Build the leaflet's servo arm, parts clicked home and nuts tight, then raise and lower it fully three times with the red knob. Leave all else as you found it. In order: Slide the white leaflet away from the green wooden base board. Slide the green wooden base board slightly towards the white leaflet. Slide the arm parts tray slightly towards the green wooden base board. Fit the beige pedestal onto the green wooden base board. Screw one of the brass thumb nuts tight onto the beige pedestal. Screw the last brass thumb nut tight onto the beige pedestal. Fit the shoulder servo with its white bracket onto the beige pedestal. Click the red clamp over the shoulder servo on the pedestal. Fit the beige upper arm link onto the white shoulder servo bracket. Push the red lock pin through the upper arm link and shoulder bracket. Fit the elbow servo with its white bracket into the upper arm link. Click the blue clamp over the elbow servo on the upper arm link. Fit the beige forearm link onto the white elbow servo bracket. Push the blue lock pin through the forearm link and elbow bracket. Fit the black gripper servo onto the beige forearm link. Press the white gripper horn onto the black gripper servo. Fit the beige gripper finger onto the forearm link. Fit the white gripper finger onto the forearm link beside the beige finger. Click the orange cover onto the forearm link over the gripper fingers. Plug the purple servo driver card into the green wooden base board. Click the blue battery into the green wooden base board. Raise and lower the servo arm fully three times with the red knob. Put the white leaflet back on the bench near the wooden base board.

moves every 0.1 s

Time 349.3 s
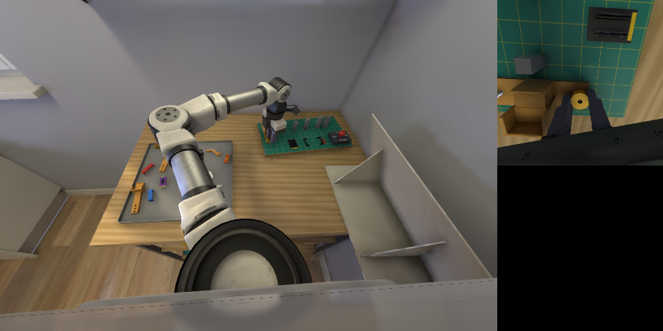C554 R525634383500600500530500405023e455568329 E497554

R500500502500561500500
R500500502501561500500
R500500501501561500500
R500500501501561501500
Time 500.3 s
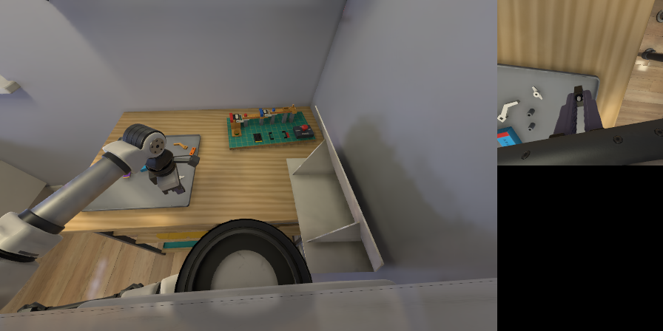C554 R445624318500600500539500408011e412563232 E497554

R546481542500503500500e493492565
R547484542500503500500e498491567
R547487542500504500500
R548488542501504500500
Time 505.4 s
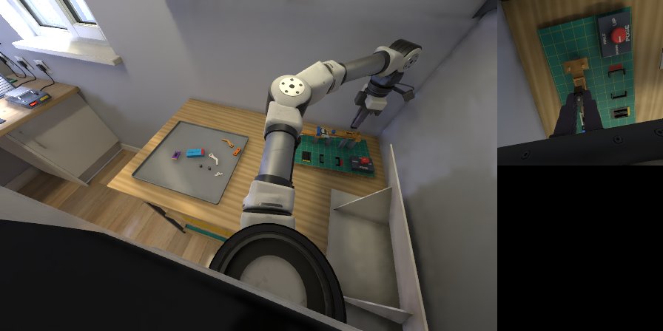C554 R602606377500600499478499403011e523554336 E518554

R500509499
R499515499
R499517500
R499511500
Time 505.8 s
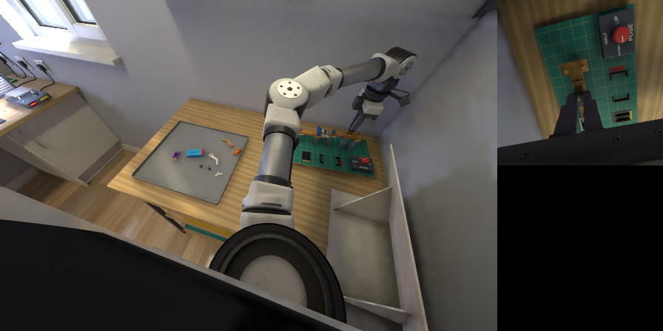C554 R602611376500600499478499403011e522557337 E518554

R500504500
hold
hold
R500501500
R500502500500501500500
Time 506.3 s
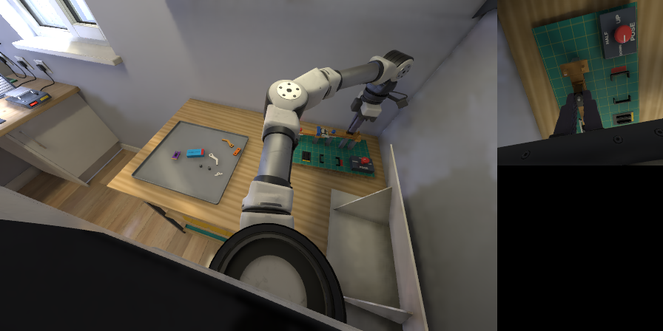C554 R602612376500600499478499403011e522557337 E518554

R500503500
R500504500
R500504500
R500504500
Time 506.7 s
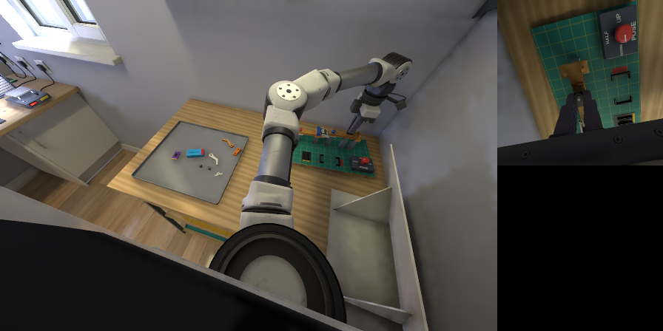C554 R602613376500600499477499403011e522558337 E518554

R500505500
R500508500
hold
hold
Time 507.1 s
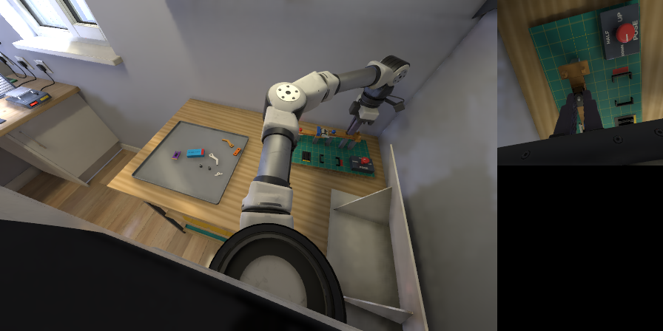C554 R602615376500600499477499403011e521559337 E518554

hold
hold
R500506500
R500511500
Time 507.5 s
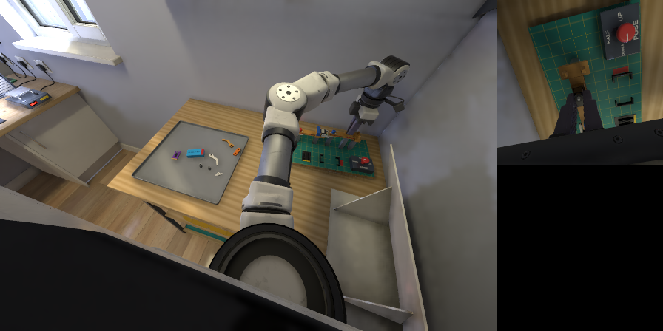C554 R602615376500600499477499403011e522559338 E518554

R500515500
R500517500
hold
R500516500
R500510500
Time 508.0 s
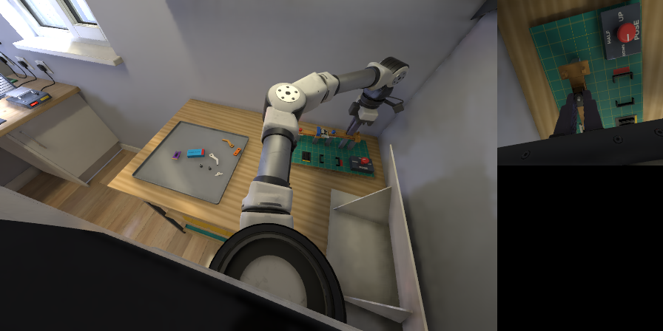C554 R602616377500600500477500403011e522559338 E518554

R500504500
R500500500
R500497500
hold
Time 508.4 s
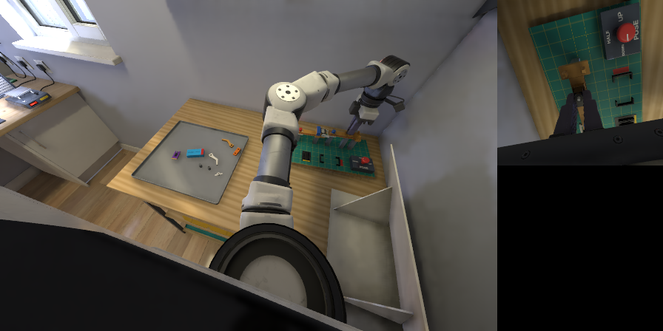C554 R602615376500600499477499403011e521559337 E518554

R500497500
hold
hold
R500501499
R500504499
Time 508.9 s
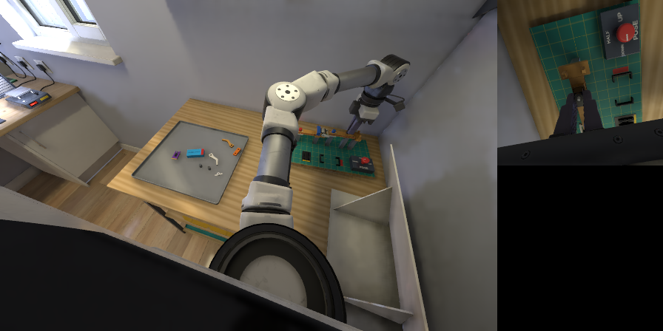C554 R602615376500600499477499403011e521559337 E518554

hold
hold
hold
R500498500
R500495500
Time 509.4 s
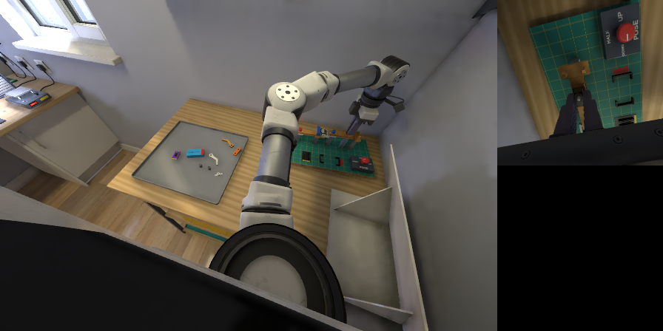C554 R602615376500600500477499403011e521559337 E518554

R500491500
R500490499
R501493499
hold
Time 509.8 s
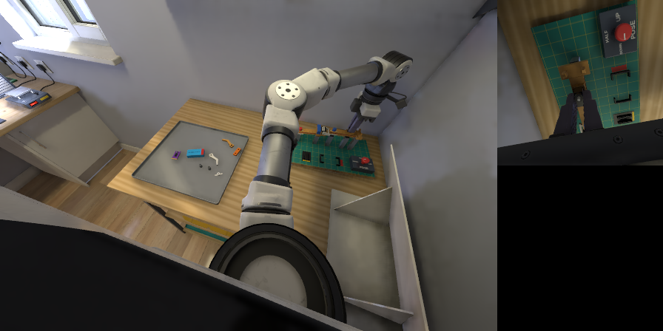C554 R602612376500600500477499403011e521557337 E518554

hold
hold
R502499499
hold
R503499499
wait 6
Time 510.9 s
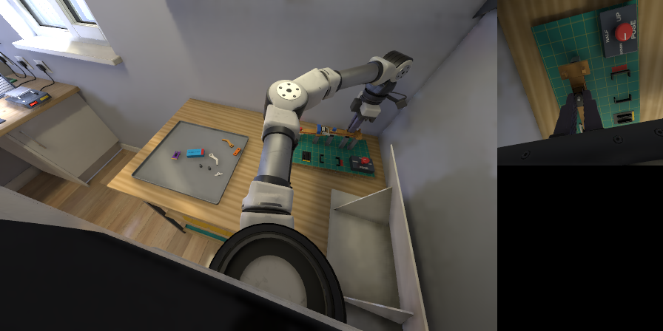C554 R602612376499600499477499403011e522557337 E518554

hold
R503499499499501500500
hold
hold
R503499498
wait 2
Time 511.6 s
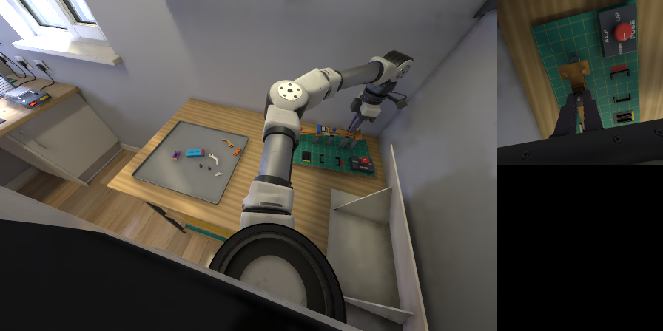C554 R602612376499600499476499403011e522557337 E518554

hold
R503500499
hold
R503501498500500499500
R503502498
R503503499
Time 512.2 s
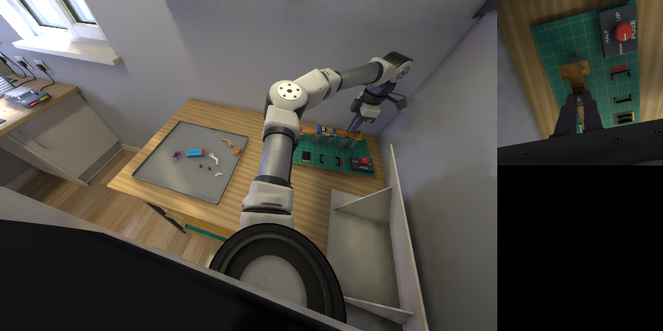C554 R602613376499600499477499403011e522558337 E518554

R503504499
R502506499
R502507499
hold
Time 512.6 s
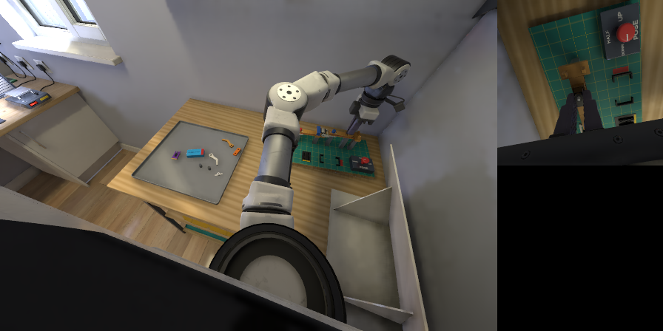C554 R602615376499600499476499403011e522559337 E518554

hold
hold
R502507499
R502513499
R502516499
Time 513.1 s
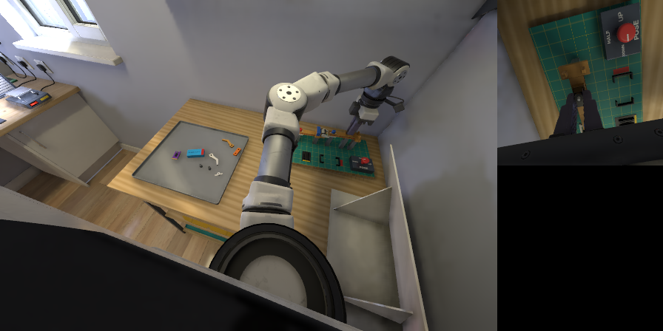C554 R603616377500600500477500403011e522559338 E518554

R502519500
hold
R502518500
R502511499
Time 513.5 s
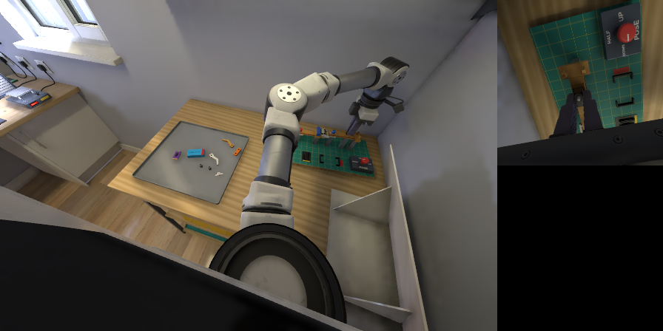C554 R603616377500600500477500403011e523560338 E518554

R502503499
R502499499
R502497499
R502496499
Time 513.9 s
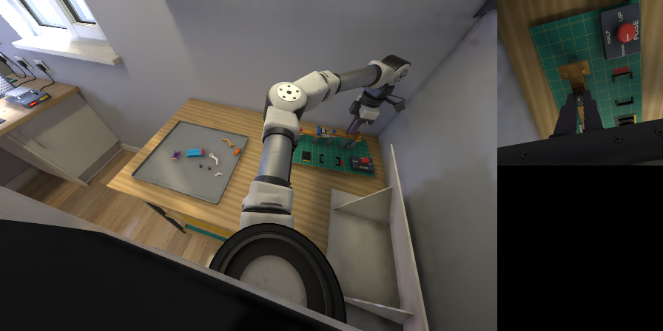C554 R602615376499600499477499403011e522559337 E518554

hold
hold
hold
R502501499
R502504499
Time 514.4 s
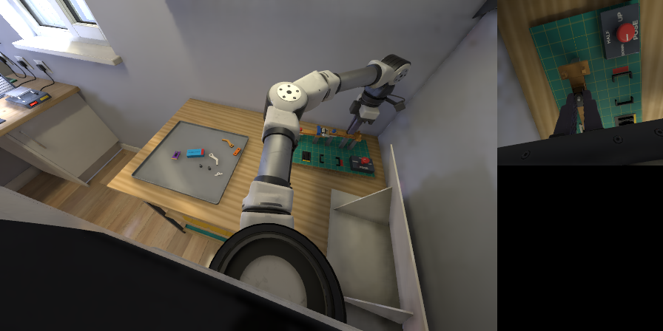C554 R602615376499600499477499403011e522559337 E518554

hold
R502502499
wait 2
R502501499499500500510
R502501499499500500509
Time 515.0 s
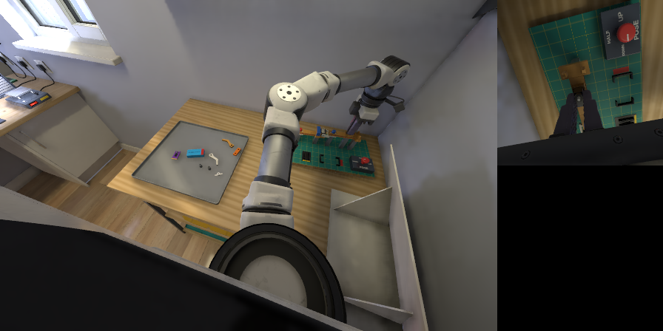C554 R602615376499600499477499403011e522559337 E518554

hold
hold
hold
hold
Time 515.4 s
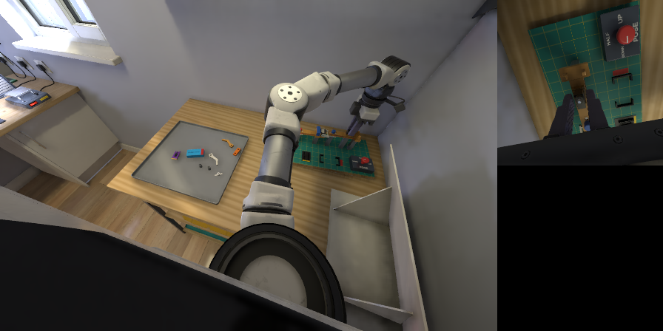C554 R603615376499600498477498403020e523559337 E518554

R500497500
R500491500
R500482500
R501474500
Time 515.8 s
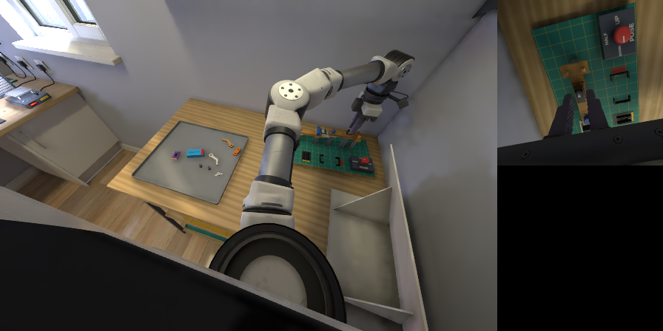C554 R603611376499600498477498403020e523557337 E518554

R502474499
R503479499501500500500
R503488500
hold
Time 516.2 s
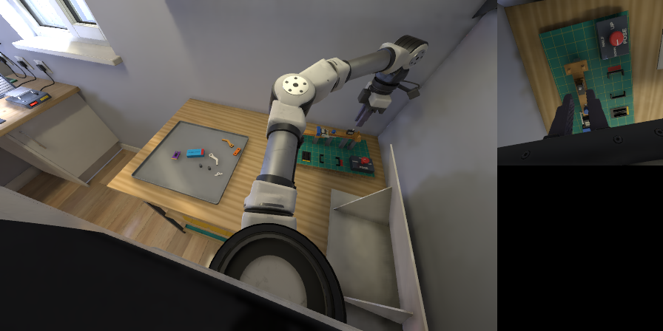C554 R604603376499600499477499403020e524553336 E518554

hold
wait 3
R499500499
hold
R500500500
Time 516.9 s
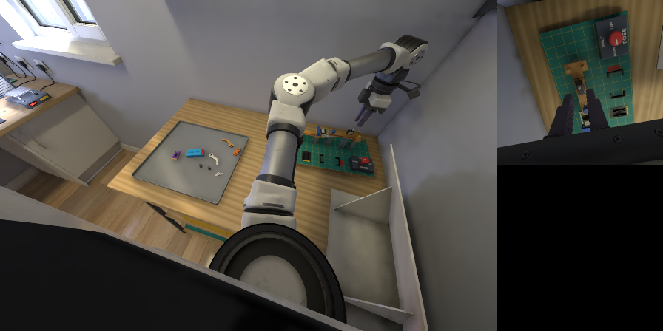C554 R604603376499600499477499403020e524553336 E518554

hold
hold
R500500500500500500480
hold
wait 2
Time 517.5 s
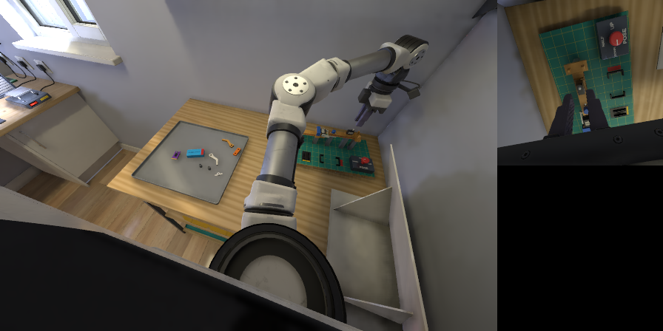C554 R604603376499600499477499403014e524553336 E518554

hold
hold
R500501500
R500506500
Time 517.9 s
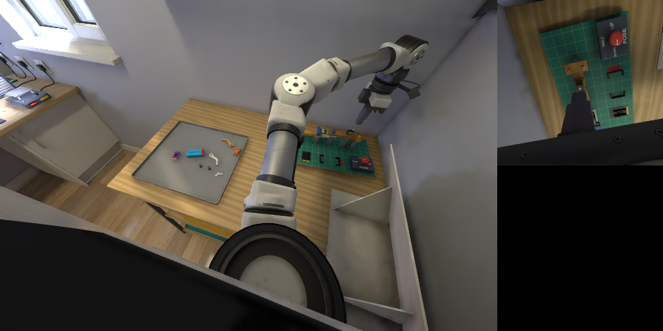C554 R604603376499600499477499403000e524553336 E518554

R500512500500499499500
R499515501
R499515501
R500512500
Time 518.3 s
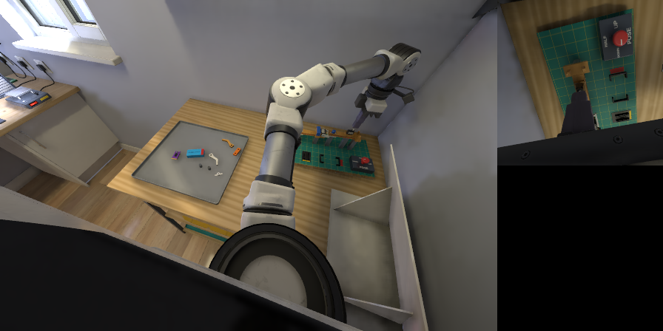C554 R603608376500600499478500403000e523556336 E518554

R501509500
R501506500
R500505500
hold
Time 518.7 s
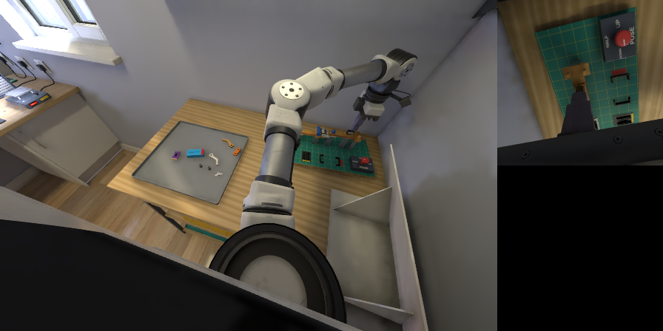C554 R604611376501600500477500403000e523557337 E518554

hold
R500509500
R500515500
R500519500
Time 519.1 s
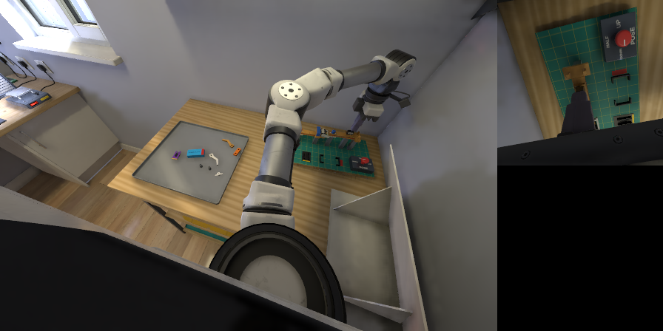C554 R604611377501600500477501403000e523557338 E518554

R500522500
hold
R500520500
R500513500
R500505500
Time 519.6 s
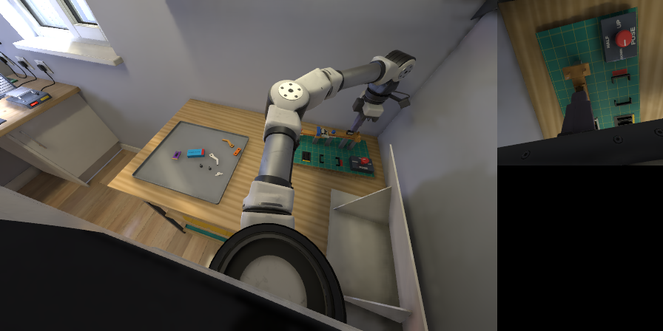C554 R604611377501600500477501403000e523557337 E518554

R500503500
hold
hold
R500497499500500500523
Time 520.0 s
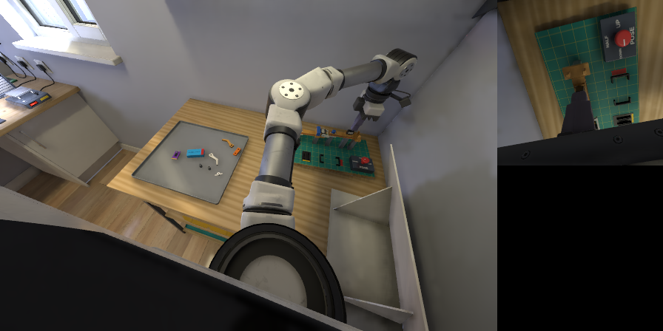C554 R604611376501600500477500403000e523557337 E518554

R497490499
R486484496500499500500
R471484493500497500500
R454491489500495500500
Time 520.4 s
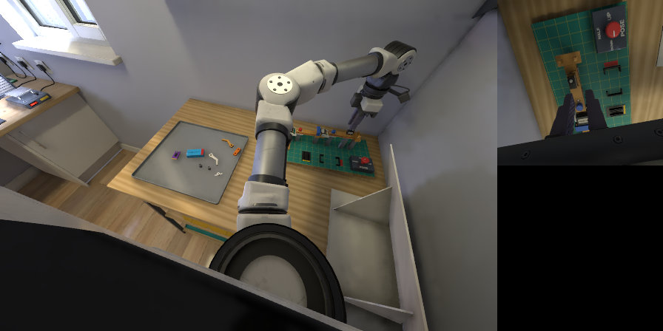C554 R596605374501600500480500402023e516554337 E518554

R442499486499494500500
R436506484499493500500
R436510484499492500500
R436512484499493501500
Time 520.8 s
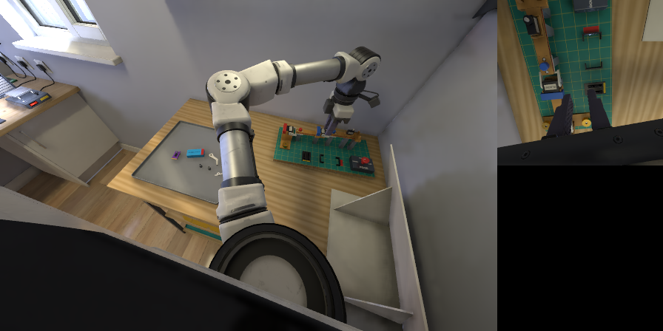C554 R571608367501600500490500401023e490552336 E518554

R436514484499493501500
R436514483499493501500
R436513483500493500500
R436513484500493500500
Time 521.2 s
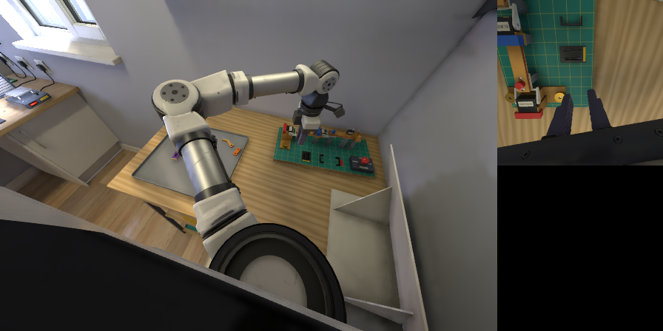C554 R545613361501600500499500400023e465552327 E518554

R435513484499493500500
R436513484499493501500
R436513484499493501500
R436514484499493500500
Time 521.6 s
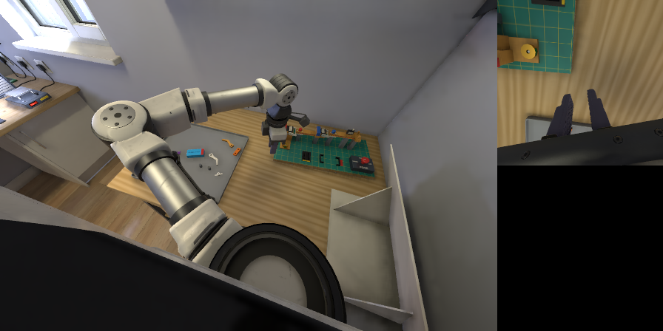C554 R519618354500600500509500400023e444554312 E518554

R436514484499493500500
R436513483500493500500
R437513483500493501500
R437516484500493501500
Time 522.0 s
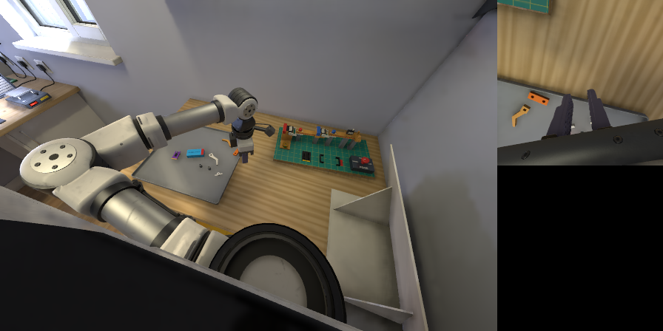C554 R494623347501600500519500402023e427557291 E518554

R440519485499493501500
R447520486499494500500e481514455
R457520488500495500500
R470519492
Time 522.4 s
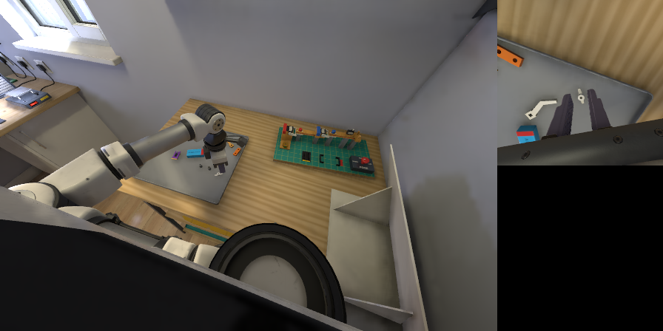C554 R474632342501600500527500404023e419563272 E518554

R482516496500498501500
R492510498
hold
hold
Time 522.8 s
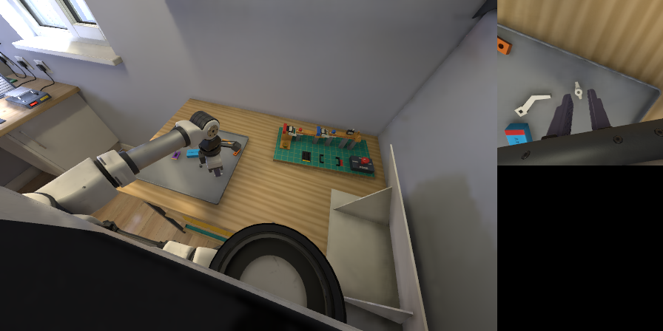C554 R470635341501600500528500404023e418564269 E518554

hold
hold
R500505501
R500509502
R500512502
